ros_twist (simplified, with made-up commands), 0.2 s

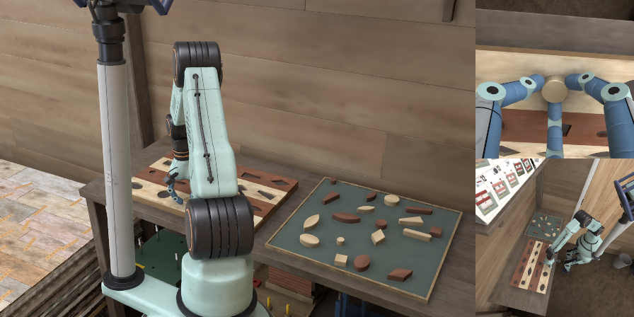R 355 377 43, 0 -1 -100, 44 90 -1, 28, tips 0 -22 147, 19 11 146, -19 11 146. Base. Camera -691 -475 904, 74 47 -48, 52 -85 -3

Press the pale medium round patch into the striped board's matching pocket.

twist: {linear: {x: 0.000, y: 0.000, z: 0.000}, angular: {x: 0.00, y: 0.00, z: 0.00}}
gripper: {position: 0.027}
thumb: {thumb_x: 0.000, thumb_y: -0.021, thumb_z: 0.003}
index: {index_x: 0.015, index_y: 0.010, index_z: 0.007}
middle: {middle_x: -0.012, middle_y: 0.010, middle_z: 0.007}
cmd_vel: {linear: {x: 0.000, y: 0.000}, angular: {z: 0.00}}
